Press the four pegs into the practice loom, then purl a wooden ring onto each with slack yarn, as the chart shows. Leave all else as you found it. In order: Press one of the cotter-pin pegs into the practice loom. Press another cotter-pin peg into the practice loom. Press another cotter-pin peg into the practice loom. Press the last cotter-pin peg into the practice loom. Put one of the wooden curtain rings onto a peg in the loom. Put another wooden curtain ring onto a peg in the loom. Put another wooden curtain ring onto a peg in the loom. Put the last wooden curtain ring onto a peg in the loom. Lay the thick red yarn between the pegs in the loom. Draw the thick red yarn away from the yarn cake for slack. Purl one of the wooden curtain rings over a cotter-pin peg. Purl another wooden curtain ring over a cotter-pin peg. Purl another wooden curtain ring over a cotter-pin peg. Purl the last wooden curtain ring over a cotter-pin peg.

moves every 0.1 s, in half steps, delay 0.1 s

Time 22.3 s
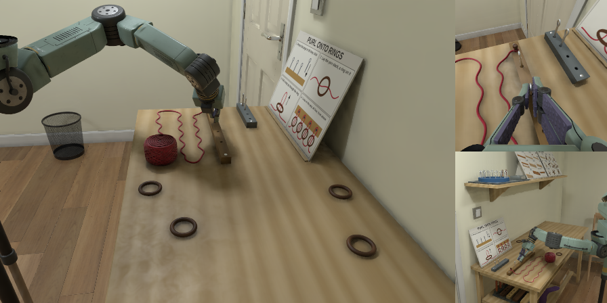C529 R493603497512574566599500483005e415540510

R500492500
hold
hold
R500496500500500500514
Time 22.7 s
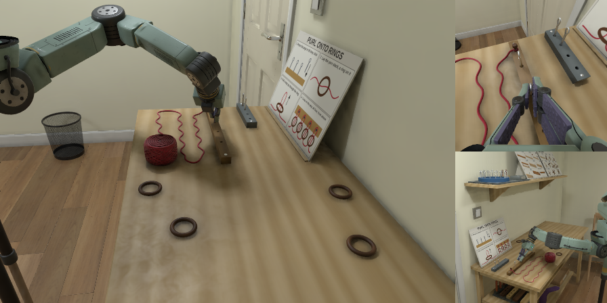C529 R493603497511575565598500483005e414540510

R500498500
hold
hold
hold
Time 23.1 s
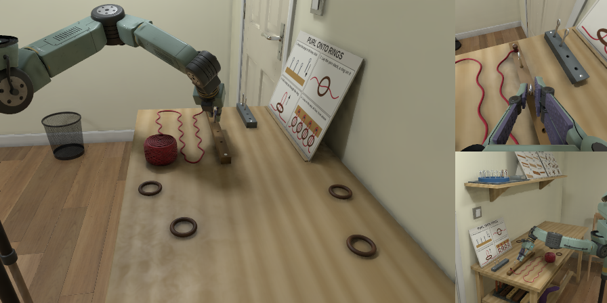C529 R493603497511575565599500483020e414540510

hold
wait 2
R498484483500500500506
R496466470
R513452478500498498500
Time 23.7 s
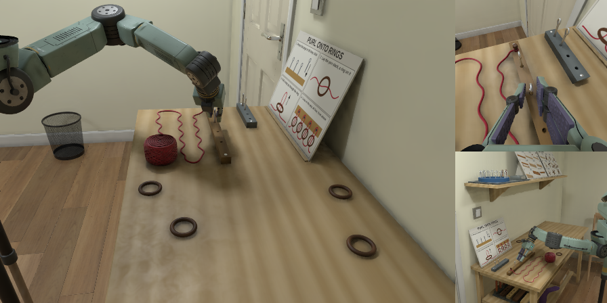C529 R493601495511575565598500483023e415538509

R534452504500494500500
R557468538500492500500
R567490565500490500500
R572504580500490500500
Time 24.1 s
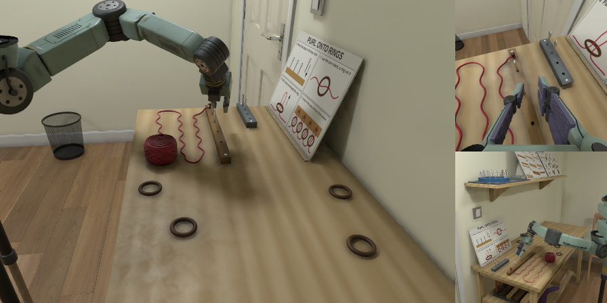C529 R501593498509575565599500487026e420537505

R575506585500490500500
R574508582500490498500
R564514580502492498500
R543530571502496498500
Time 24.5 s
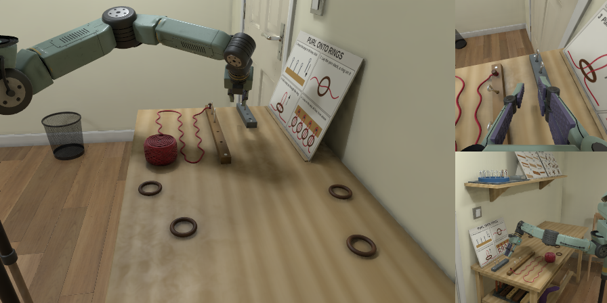C529 R515594515503576565600500495026e428543500

R522544558
R508544545
R504532530
R501518515
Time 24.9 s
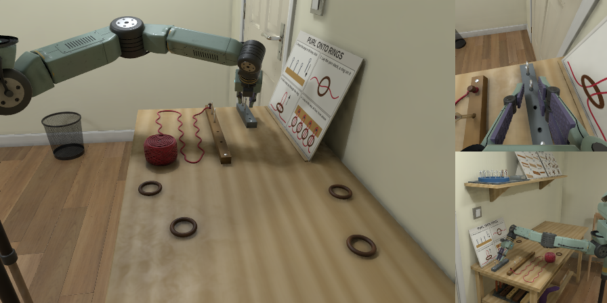C529 R520602526502575566600500496026e430548500

hold
hold
R500500500500500500474
hold
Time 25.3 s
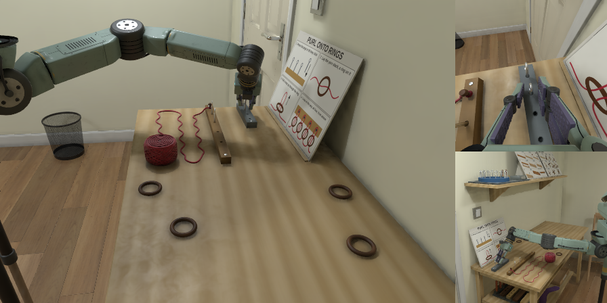C529 R520603527503575566600500496026e429548501

hold
hold
hold
hold
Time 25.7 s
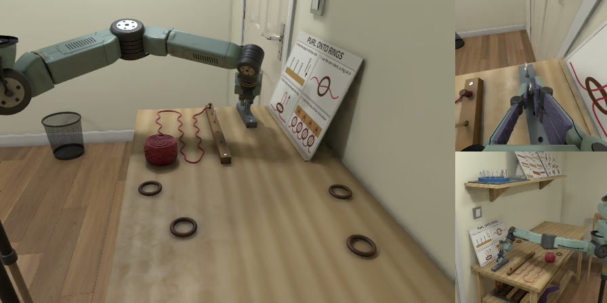C529 R520603527502575566600500496006e429548501

hold
hold
hold
hold
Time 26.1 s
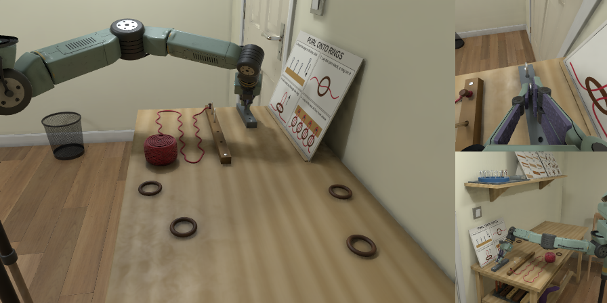C529 R520603527502575566600500496005e429548501

R500476500
R497452495
R485436474500502500500
R473440447500506500500
R462464424500508500500
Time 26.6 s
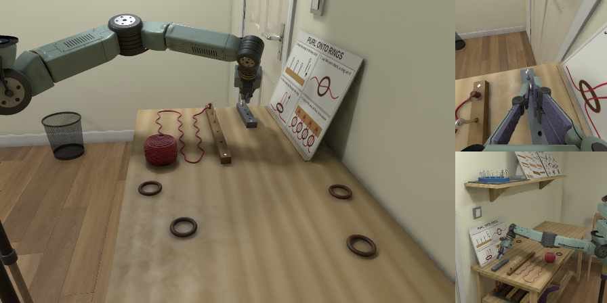C529 R519596525503575566600500495005e428544501

R453486407500508500500
R449500400500510502500
R447500398500510502500
R447500398500510502500
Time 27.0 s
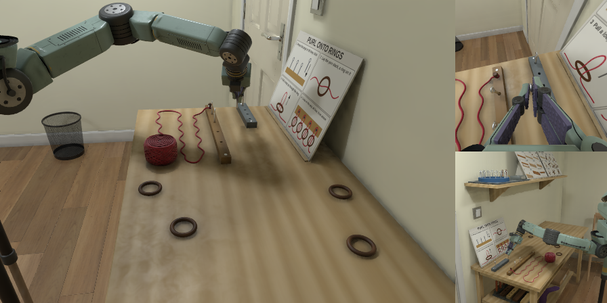C529 R509591505509575566599499487005e421537503

R447504398498510502500
R452510405498508502500
R459520419500508502500
R474534445
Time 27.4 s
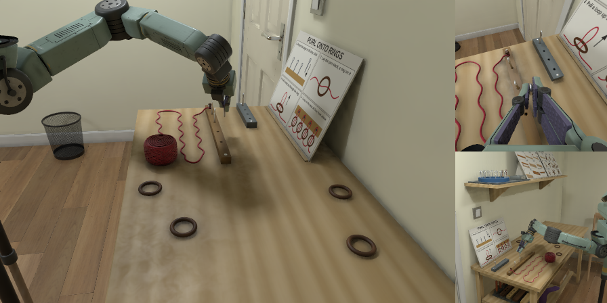C529 R499592485514575565598499480005e421535502

R486546472
R496534491
R500516498498500500500
R500500500
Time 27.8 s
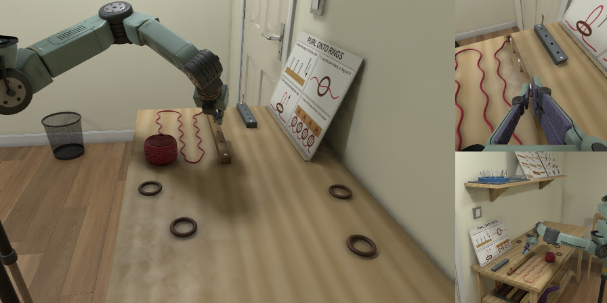C529 R496599480514575565598500479005e423538502

hold
hold
hold
R500508500
R500514500
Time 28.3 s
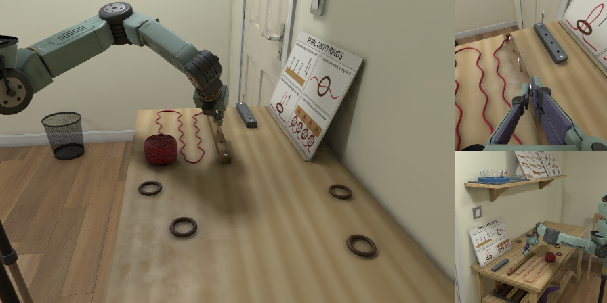C529 R496598480514575564598500479005e423538502

R500514500
hold
hold
hold
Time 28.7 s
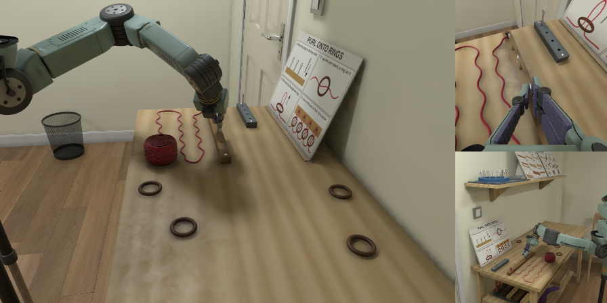C529 R496601480514575564598500479005e423539502

R500512500
R500524500
R500532500
R500530500
R502528500
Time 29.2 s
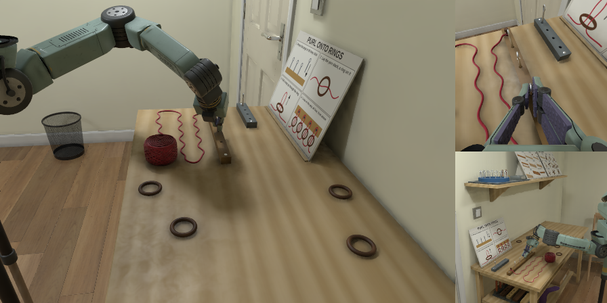C529 R496603480514575565598499479005e424540502

hold
hold
R500518502
R500510502
